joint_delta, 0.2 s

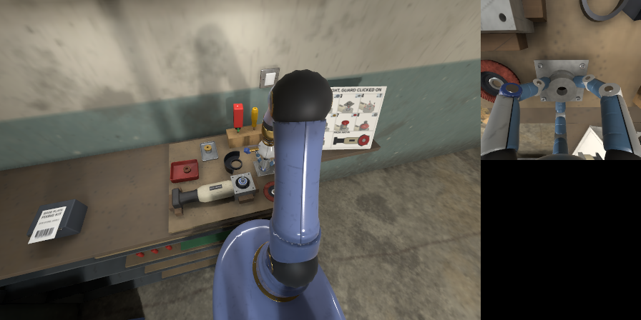R joints 5 25 -10 115 7 40 11, 458 -98 51, 0 0 -100, 85 -52 0, 39, tips 0 -27 146, 26 15 147, -23 13 146. Torso joints 579. Base. Head -14 52. Camera 13 132 697, 60 -15 -78, -25 -97 0

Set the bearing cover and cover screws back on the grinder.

R495473495494492533507485t500510497i487492495m512493495 B500500500 E499500
